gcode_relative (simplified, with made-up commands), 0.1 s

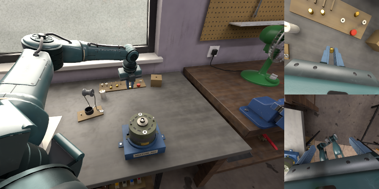R 351 -261 233, 1 0 -100, -37 -93 0, 110. L 557 432 76, 15 19 -97, 81 -59 1, 14. Base. Camera 101 48 473, 66 44 -61, 55 -83 0

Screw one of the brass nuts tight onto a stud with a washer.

T2 G91 G1 X-15.0 Y-16.0 Z7.6 A0.0 B0.0 C0.0 S0.0
